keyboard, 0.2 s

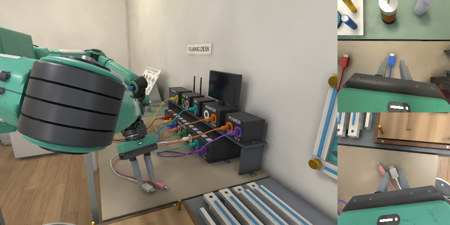R -68 364 511, 26 90 -34, -80 1 -61, 29. L -172 351 1122, -8 90 42, 98 0 18, 34. Camera 400, 0 29 96, 100 -1 0

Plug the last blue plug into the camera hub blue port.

R> f1 L> a1 f11 q2
